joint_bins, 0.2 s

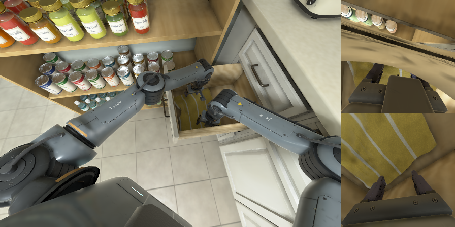R joints 94 10 -118 86 -64 8 -27, 477 -47 516, -5 -1 -100, 22 -97 0, 72. L joints 76 0 -96 29 -72 -12 165, 649 125 477, 14 14 -98, 71 -70 0, 72. Torso joints 318. Base. Head 31 69. Camera 208 29 1185, 31 19 -93, 52 -85 0

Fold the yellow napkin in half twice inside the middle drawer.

128 128 128 128 128 128 128 195 127 123 127 122 129 126 131 194 128 128 128 128 128 128
